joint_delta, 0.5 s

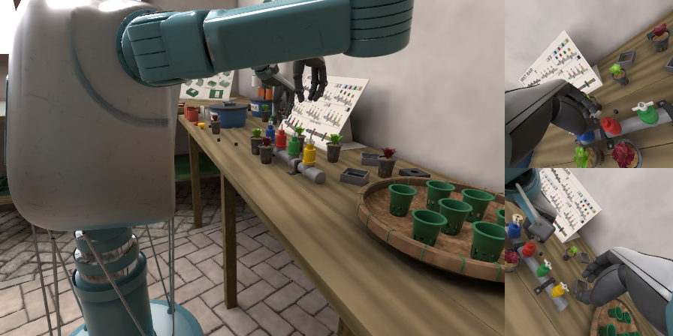R joints 114 51 -81 130 -110 92 -103, 488 -177 992, 0 0 -100, 100 0 0, 26, tips 15 26 125, 23 67 125, 7 67 125. L joints 109 13 -94 98 58 -86 90, 561 -3 912, 0 0 -100, -100 -5 0, 5, tips 15 -35 124, 24 -55 125, 6 -54 125. Torso joints 195. Base. Camera -82 -720 1078, 56 76 -34, 81 -59 1

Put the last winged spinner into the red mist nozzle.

R500500500500500500500501t500500500i500500500m500500500 L478540494521483590388495t500493498i499503499m500503499 B500500500
